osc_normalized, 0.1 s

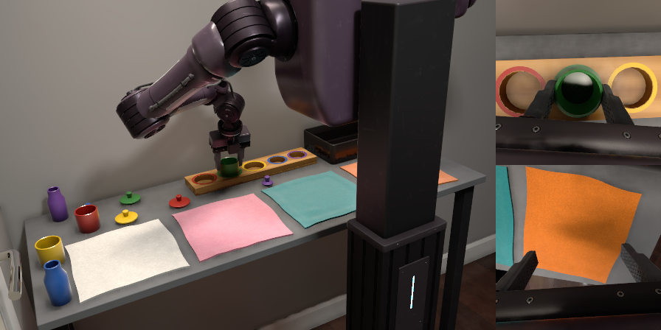R 260 -342 154, 0 5 -100, 22 -97 -5, 110. L 486 100 55, 35 -5 -94, -14 -99 0, 57. Base. Camera -757 625 646, 83 -39 -41, -45 -89 -7

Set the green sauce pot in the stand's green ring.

[0.000, 0.000, 0.000, 0.000, 0.000, 0.000, -1.00, 0.000, 0.000, 0.000, 0.000, 0.000, 0.000, -0.35, 0.000, 0.000, 0.000]
